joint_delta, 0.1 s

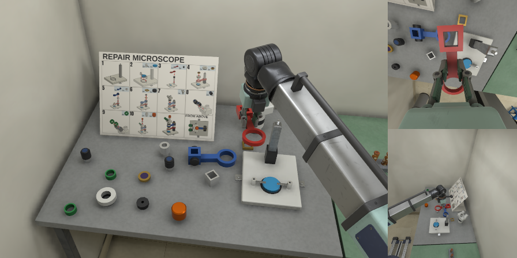R joints 60 102 129 133 -3 -94 15, 415 -641 222, 3 -14 -99, -97 -25 1, 21. Torso joints 587. Base. Camera 486 142 891, 9 -73 -67, -99 -12 1

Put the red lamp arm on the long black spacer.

R537518484484491489553479
